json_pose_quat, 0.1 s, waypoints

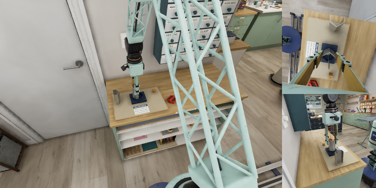R 745 56 123, 0 0 -100, 100 3 0, 57. Camera 58 190 793, 67 -17 -72, -25 -97 0
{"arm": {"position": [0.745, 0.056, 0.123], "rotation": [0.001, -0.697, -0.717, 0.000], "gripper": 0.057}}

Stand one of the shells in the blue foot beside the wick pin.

{"arm": {"position": [0.744, 0.056, 0.122], "rotation": [0.001, -0.698, -0.716, 0.000], "gripper": 0.048}}
